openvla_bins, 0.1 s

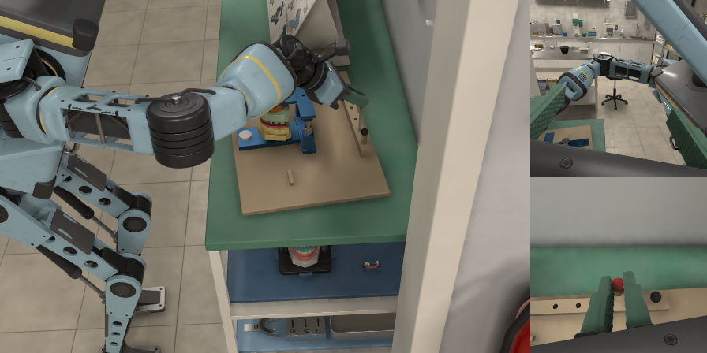R 195 -161 1376, 77 29 56, 26 66 -70, 12. L -146 -582 1369, -11 75 -65, -96 8 26, 110. Camera 990, -6 -71 -70

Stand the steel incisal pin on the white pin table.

127 121 121 128 128 128 1 128 128 128 128 128 128 255
